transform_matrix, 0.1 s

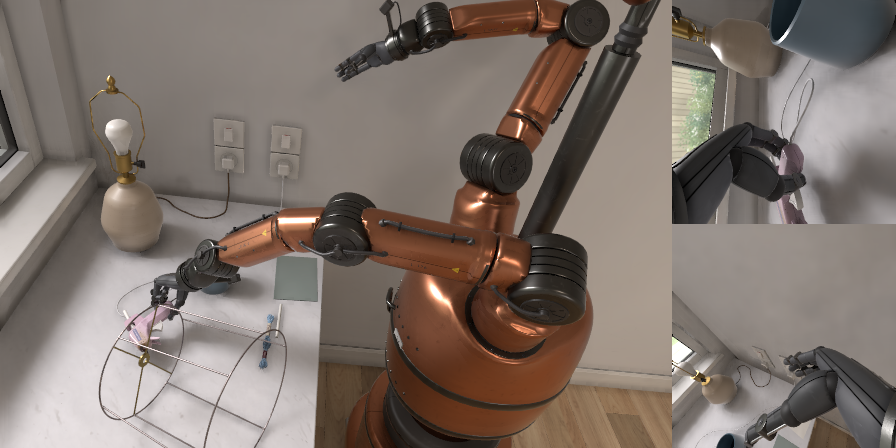R 363 -359 1265, 77 36 -54, 17 -92 -37, 81, tips 13 -10 103, 18 89 104, 3 90 105, -11 90 102. L 695 1 821, 24 35 -91, -78 63 4, 24, tips 13 -20 104, 21 -57 105, 5 -58 105, -9 -36 47. Camera 416 737 1688, -6 -79 -62, -99 -2 12
right matrix: 0.620 0.170 0.766 0.363 -0.189 -0.915 0.356 -0.359 0.761 -0.366 -0.536 1.265; gripper: 0.081; thumb: 0.013 -0.010 0.103; index: 0.018 0.089 0.104; middle: 0.003 0.090 0.105; ring: -0.011 0.090 0.102
left matrix: -0.584 -0.776 0.238 0.695 -0.695 0.630 0.347 0.001 -0.419 0.038 -0.907 0.821; gripper: 0.024; thumb: 0.013 -0.020 0.104; index: 0.021 -0.057 0.105; middle: 0.005 -0.058 0.105; ring: -0.009 -0.036 0.047

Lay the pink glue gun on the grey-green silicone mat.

right matrix: 0.621 0.170 0.766 0.363 -0.189 -0.915 0.356 -0.359 0.761 -0.365 -0.536 1.265
left matrix: -0.585 -0.776 0.236 0.695 -0.694 0.630 0.348 0.002 -0.419 0.039 -0.907 0.826; gripper: 0.010; thumb: 0.016 -0.052 0.091; index: 0.018 -0.039 0.099; middle: 0.004 -0.042 0.098
